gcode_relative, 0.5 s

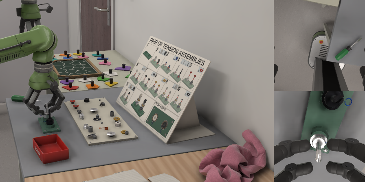R 377 -119 32, -2 7 -100, -94 -35 0, 20, tips 18 -18 130, 18 18 130, -18 17 131, -18 -17 130. L 369 198 201, -1 0 -100, 20 -98 0, 126, tips 18 74 147, 18 -74 147, -18 -74 147, -18 74 147. Base. Camera 261 -1535 587, 28 90 -32, 96 -29 2

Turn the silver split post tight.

T1 G91 G1 X-9.5 Y-9.8 Z0.0 A-0.2 B0.1 C44.8 S19.6
